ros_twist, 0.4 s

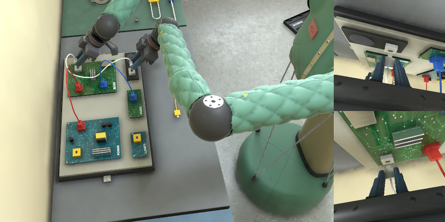R 1011 -180 96, 65 0 -76, 0 100 0, 21. L 796 -135 95, 64 0 -77, 0 100 0, 21. Base. Camera 786 827 1131, -7 -57 -82, -99 13 -1

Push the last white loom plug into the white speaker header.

right_twist: {linear: {x: 0.002, y: 0.001, z: -0.045}, angular: {x: 0.00, y: 0.00, z: 0.00}}
right_gripper: {position: 0.000}
left_twist: {linear: {x: 0.001, y: 0.001, z: -0.046}, angular: {x: 0.00, y: 0.00, z: 0.00}}
left_gripper: {position: 0.000}
cmd_vel: {linear: {x: 0.000, y: 0.000}, angular: {z: 0.000}}
